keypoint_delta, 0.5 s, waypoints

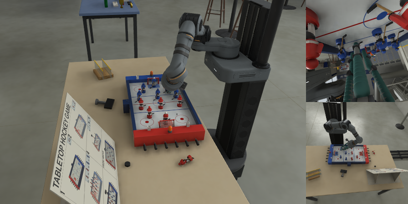R 89 671 1155, -5 67 74, -84 36 -39, 33. Base. Camera 739, 1 55 83, 100 -1 0

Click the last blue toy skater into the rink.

R501487491506497502493503496
